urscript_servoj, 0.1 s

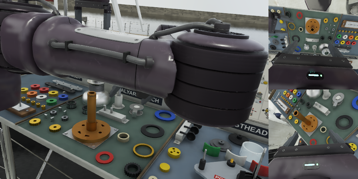R joints 86 91 -87 124 -54 23 -93, 422 -238 213, 23 62 -75, 72 -63 -30, 110. L joints 161 -8 -135 89 -25 71 -159, 440 -62 410, 0 0 -100, 0 100 0, 110. Torso joints 797. Base. Camera -148 -561 501, 82 44 -37, 50 -86 8
servoj([1.4962, 1.5875, -1.5115, 2.1594, -0.9481, 0.4002, -1.6179]) # right
rq_move(0) # right
servoj([2.8086, -0.1375, -2.3561, 1.5465, -0.4357, 1.2330, -2.7704]) # left
rq_move(0) # left
set_torso([0.797])
set_base([0.000, 0.000, 0.0000])

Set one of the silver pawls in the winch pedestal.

servoj([1.4836, 1.5472, -1.5074, 2.1576, -0.9376, 0.3753, -1.7830]) # right
set_base([0.000, 0.000, -0.0003])
